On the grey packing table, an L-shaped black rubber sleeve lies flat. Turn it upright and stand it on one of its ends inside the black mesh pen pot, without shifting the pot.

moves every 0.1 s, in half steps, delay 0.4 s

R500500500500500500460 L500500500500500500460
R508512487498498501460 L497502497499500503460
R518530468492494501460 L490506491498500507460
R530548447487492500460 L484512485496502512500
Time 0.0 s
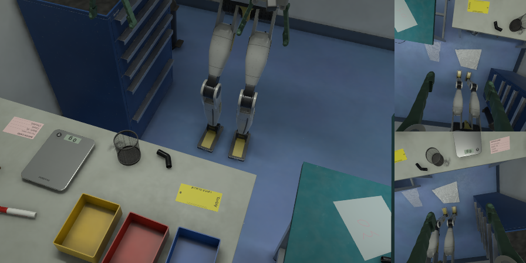C551 R440669493500600500406500533124e417571560 L555664469500600500406500533124e625577473

R539562431485490501460 L478516480495504515460
R545570423482488502460e509556448 L477516478493502517460e526516495
R546572420480488503468e510560450 L476516479494502519460e530518494
R546572422481488500500e519554451 L476516479494504519467e528524494
R545572423481488500500 L476516479493504517500e524526491
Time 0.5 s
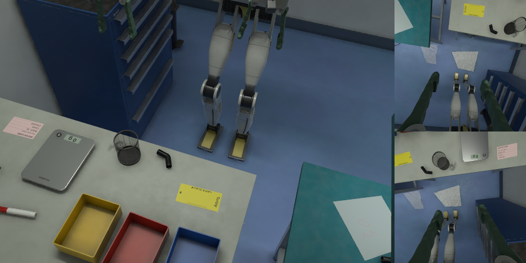C551 R445676484500600494404501529081e418575555 L552666466494600498406495534096e627579473

R544570421480488503500 L477516478493502517500e524526491
R546568420480488503500 L476516479493502517500e523526492
R546572420479486501500 L476518479494502519500e524526491
R545574423479486501500e521582463 L476518481494504519500e526532491
R544568421479488501500e524584466 L476512479493504517500
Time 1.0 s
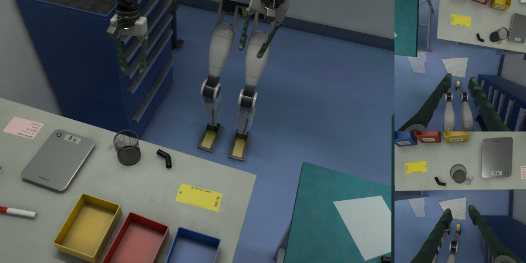C551 R456695465500598480402503518042e424590540 L546670461479598493409483537042e634585471

R545572423479488501500e536576464 L476516479493502517500
R546572422480488503500 L476516479494502519500
R546570422480488503500 L477516478494504519500
R542570426480488503500 L479516478493504517500
R537572432479488501500 L477514478493502517500
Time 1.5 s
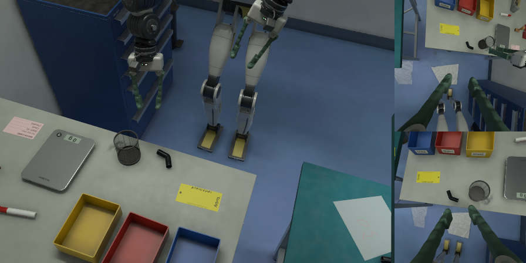C551 R470716441502592462400504504042e433608528 L539675455462592488414470541042e640592469

R528576448481488500500 L477512483495502517500
R517580464484490502500 L479514484495502515500
R510574480486492503500 L482512485494502513500
R504564492490494501500 L485510488496502512500
R497540499492496501500 L491504493
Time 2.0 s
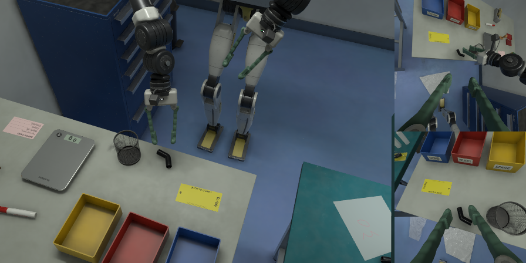C551 R482736422506585447400502492042e447628520 L532679449448584484421459546042e645602468

R498518501 L497502497
hold
hold
R502502499500500500491
R501518497
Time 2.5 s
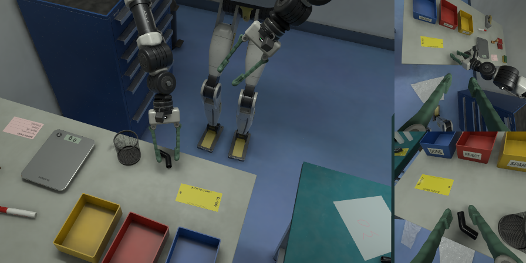C551 R484752418508580440401500486042e452644521 L528682445440578482426454548042e648609467

R501534497500498500500
R501536497
R499528498500500500481
R500516500
hold
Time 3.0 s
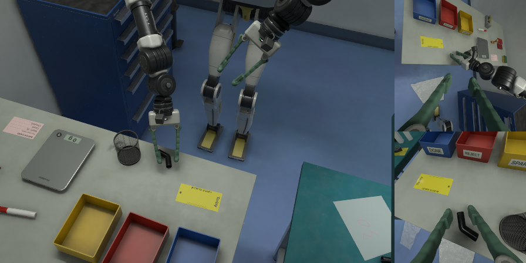C551 R484754418508580440401500486033e453646521 L529682446440578482426454548042e648609467

hold
R500496500 L497502497499500503500
R502466499499502496500 L485510486496502512500
R503432497496502489495 L470520475494504524500e520544501
R504404488494504477500e435444508 L454530461489506534500
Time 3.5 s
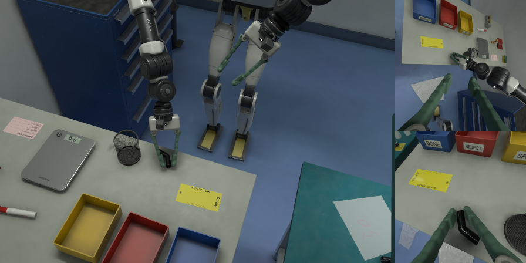C551 R484759418509580440401500485018e457652522 L528682446440578482426454548042e648609467

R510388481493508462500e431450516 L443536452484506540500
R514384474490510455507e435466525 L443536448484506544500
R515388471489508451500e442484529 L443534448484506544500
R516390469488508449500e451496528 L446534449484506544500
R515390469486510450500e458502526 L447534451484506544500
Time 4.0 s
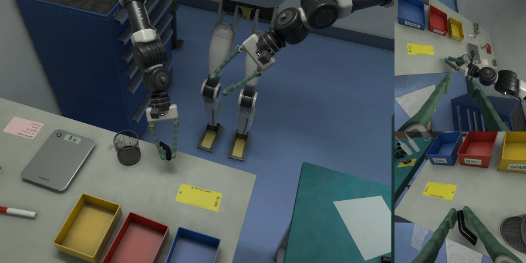C551 R485743416516576437401512489015e448644522 L520687439426564480437444554042e651618467

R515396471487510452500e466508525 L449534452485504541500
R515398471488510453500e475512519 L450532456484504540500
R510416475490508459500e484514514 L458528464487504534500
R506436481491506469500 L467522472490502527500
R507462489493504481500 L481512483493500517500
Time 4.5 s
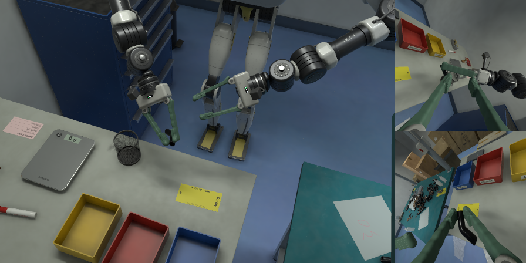C551 R489713408540556427416554494015e433638529 L505696425406528479465433566042e646644469

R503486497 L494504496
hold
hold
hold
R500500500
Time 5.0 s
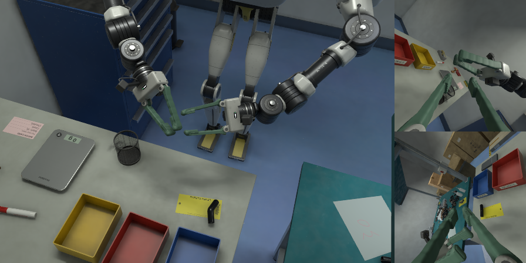C551 R492695403549538422434575495013e429641533 L497702417402503481483433573042e629664474

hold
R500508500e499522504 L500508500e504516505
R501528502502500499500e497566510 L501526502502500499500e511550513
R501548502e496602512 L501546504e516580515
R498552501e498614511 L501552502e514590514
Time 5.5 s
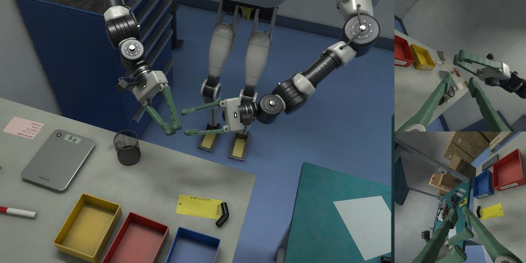C551 R492695403549537421434575494013e429641533 L497702417402503480483433572042e629664475

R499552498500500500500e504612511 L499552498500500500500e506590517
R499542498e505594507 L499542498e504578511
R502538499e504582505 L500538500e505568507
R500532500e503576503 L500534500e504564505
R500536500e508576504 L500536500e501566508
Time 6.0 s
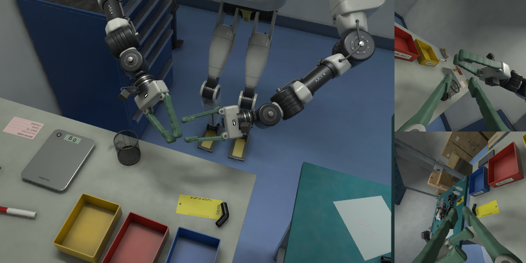C551 R492706404549538422434575495013e428661535 L497713418402504480483432572042e631680478

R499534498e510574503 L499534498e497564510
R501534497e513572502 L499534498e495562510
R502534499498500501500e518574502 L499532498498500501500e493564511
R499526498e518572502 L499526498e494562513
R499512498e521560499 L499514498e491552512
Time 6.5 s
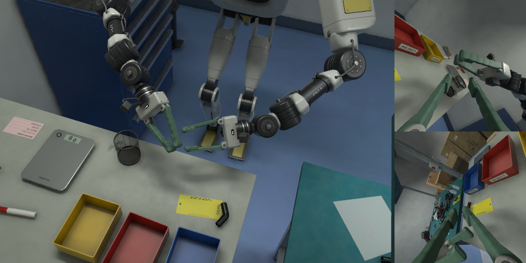C551 R492717404549539422434575496013e430684537 L497724418402504480483433572042e632700481

Re519536500 L500502500e491530512
hold
R500500500
R500504500500500500500 L500504500
hold
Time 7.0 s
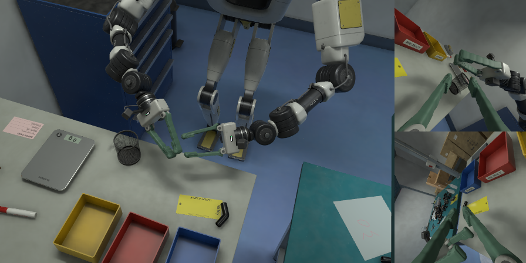C551 R492723403549538422434575495013e435703537 L497730417402503480483433572042e630716484

R497500503501498502529 L504504494499496498500
R488490508506494504500 L512506481502488489500
R481482513508488506500 L524508466505478479500
R476474517512484509500 L533510454506468470500
R471474521517482511500 L538514451507464466500
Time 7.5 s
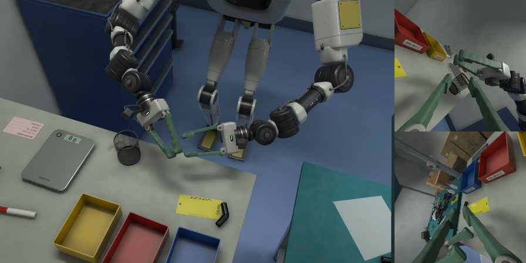C551 R492723403549538422434575494013e436705537 L497730417402503480483433572042e630717484

R468470522517482511500 L540514445507462466500
R468470522517482511500 L542514445507462466500
R470472523517480511500 L541512447509462465500
R469470521517480511500 L543512447509462465500
R469470521517480511500 L543514447506462464500
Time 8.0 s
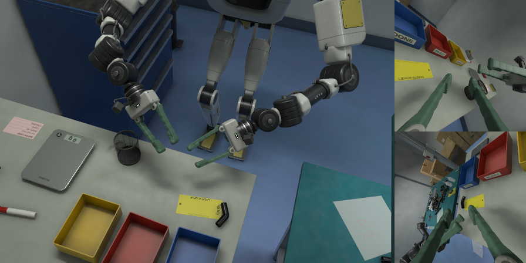C551 R485717408555549433429570493042e431694532 L505733406414527457450438560042e634716484

R470470523515480514500e509400465 L543514449508462463500e449468469
R470472523515480514500e520392467 L545512448508460463500
R471474521514484510500e533398463 L539508454506464468500
R480480516511488507500e536420470 L527510469505474477500
R487488511508492506500 L520508480505482483500
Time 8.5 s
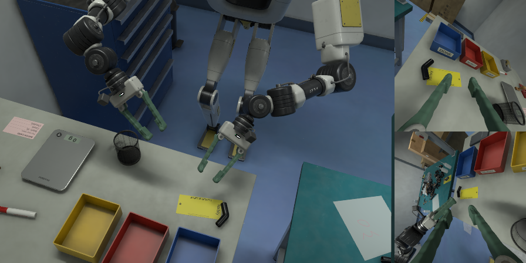C551 R477708414560563451424564489042e429672524 L517736392447554435416457532042e628711479

R493496511508492506500e545450478 L517506483504486486500
R495496510508492506500e555448474 L513504483502486487500
R487486507506494506500e558450477 L515506482502486489500
R483476500502496506500e534460488 L514512486504488488500
R484482503502494506500e503470503 L513518489504488488500
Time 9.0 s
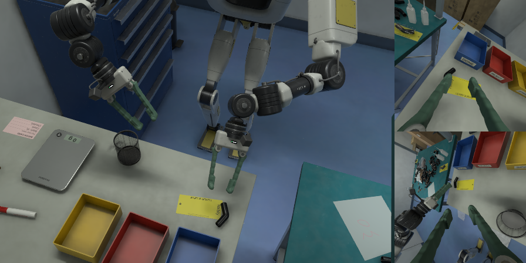C551 R471703418561572465421560486042e436650516 L525738382479566428403477507042e615704473

R486494514508492504500e494474506 L509522490502486489500
R486496514508494504500e508482499 L509520488502486487500
R487492511506494504500 L509524490502488487500
R486488509506492506500 L509540495502488489500
R487486511508490506500 L504550499502488489500
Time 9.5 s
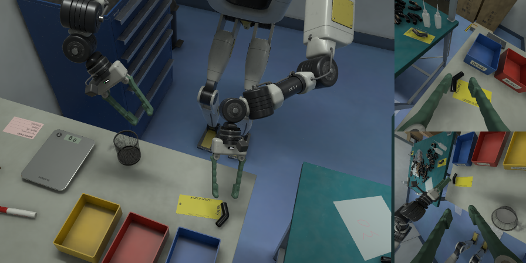C551 R468699420559576472419557483042e446638513 L529742378496570429401488495042e606700471

R490492508 L500534500502492493500
R495500504
hold
L501500502
R502500499 L501504502500500500491
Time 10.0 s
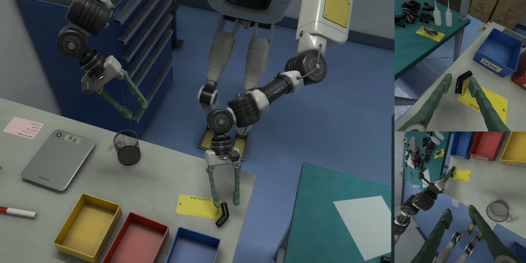C551 R464696423557580481418554481042e449633512 L531750376511571430401499484042e596696472

L500520500
L498534501
L498536501
L500528500500500500481
R500500500 L500516500
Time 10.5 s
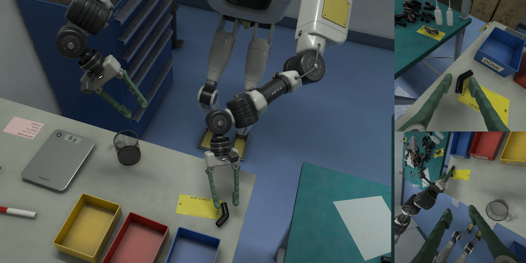C551 R464696423557580482418554481042e449633512 L531752377512571431402500482041e595696472

hold
hold
L498494501498502501493
R498500501501500502500 L496464501495506504500
R498498501 L492434503491512510500e556500484
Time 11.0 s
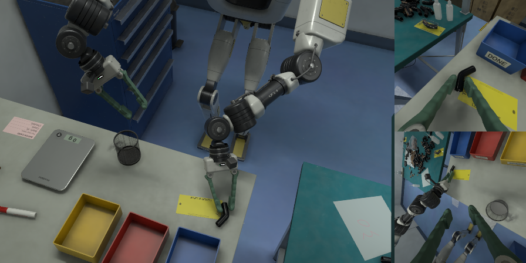C551 R464696423557580482418554481042e449633512 L531759376513571431402500482019e593697473

R499494503503498501500 L473422518482522515507e574500482
R497496503 L449428535477532519500e581500484
R497498503503498501500 L435442549474536522500e575494484
R494496502501498502500 L426448554473538525500e565480481
R496496501501498502500 L423454559473538525500
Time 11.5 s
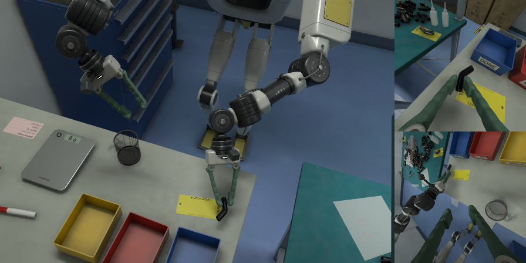C551 R463696423557580482418554481042e450632512 L530752377507568427401496487015e599697472

R497496503503498501500 L425452558473538525500
R497498503 L425452558473540525500
R496498501501498502500 L427452558472540523500e508472487
R496498501 L425452558470538523500e495482493
R497496503503498501500 L428450560471538525500e485498499
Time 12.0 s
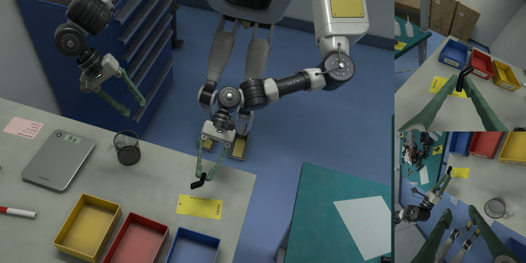C551 R462695424556582485418553480042e451632512 L510734392466544417406476526014e617694467

R497498503 L429452562471538525500e478508504
R496498501503498501500 L428450560471538525500e469512507
R496496501 L428450560473538525500e463514509
R497498503500498500500 L430454561475536524500e455516512
R497498503500498500500 L444464552477530519500e457514511
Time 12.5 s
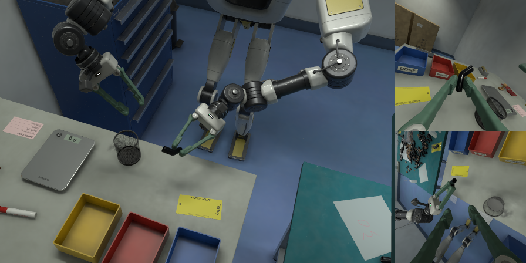C551 R461694425555582488417552480042e451631511 L490721408431512429429469564015e619689464

R496498501503498501500 L460472537482522515500e465510510
L481486517492512507500
L493496505
hold
L500500500
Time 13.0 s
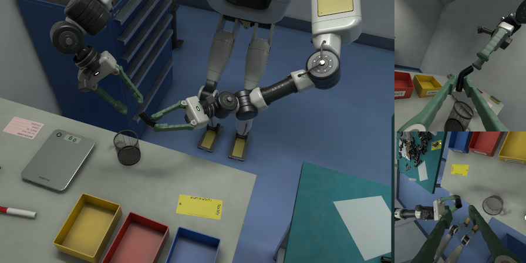C551 R461693425555583490417552479042e452631511 L472709423413481455459477588015e609692467

R502502499498500501491
R510512499
R518522498497502499500
R521528499497502499500
R517524500498502501481 L500500500
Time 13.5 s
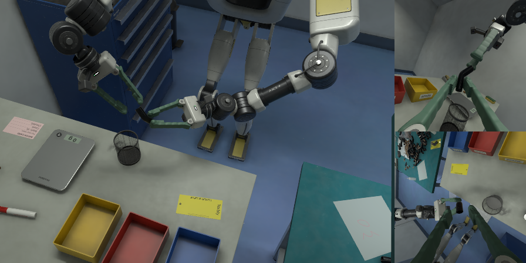C551 R460693425555583490417552479042e453632511 L471708425412479458463478590015e606692467

R509514501
hold
hold
L499498498498500501520
hold
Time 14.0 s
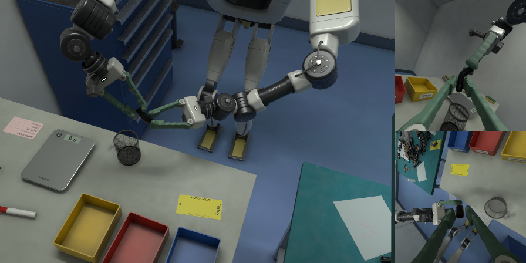C551 R465699425555583488417552479020e452632511 L471708425412479458463477590015e606692467

R502502499500500500496 L500500500
hold
L505502502
L527506511
R497502499499500503500 L550512522
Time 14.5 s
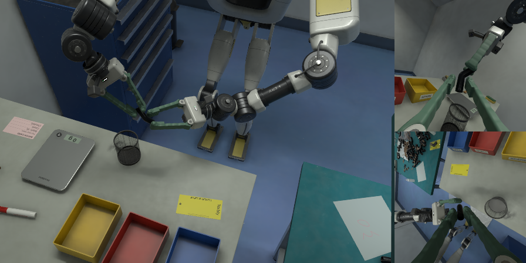C551 R465699425554583488417551479016e452632511 L471708424412479459463478590031e606692467

R484514502499498515500 L560508532
R470528506501498532500 L555502536501500502500e552498496
R460536508500500542500 L543496531
R454542508500500547500 L530492525
R451544507500498549500 L523492524
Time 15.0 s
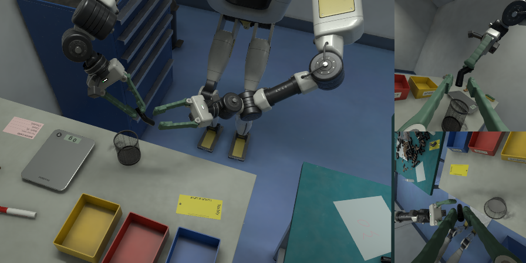C551 R464700425553584487416550479015e452632511 L478709428412479458463478590036e612693467

R456544507501498544500 L520492520
R470544504501500532500 L515494514
R482544502500500519500 L508496510
R490528501
R498510501 L500500500
